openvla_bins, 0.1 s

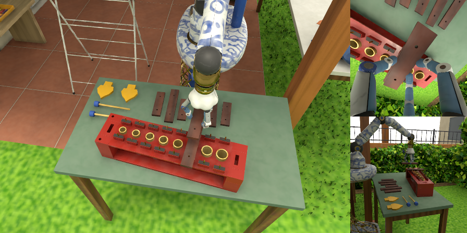R 89 4 852, 1 60 80, 97 19 -16, 42, tips 0 -36 147, 21 14 145, -21 15 145. Base. Camera 901, 0 -61 -79

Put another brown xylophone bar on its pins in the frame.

114 137 124 128 128 128 48 128 128 128 128 128 128 128 128 128 128 128 128
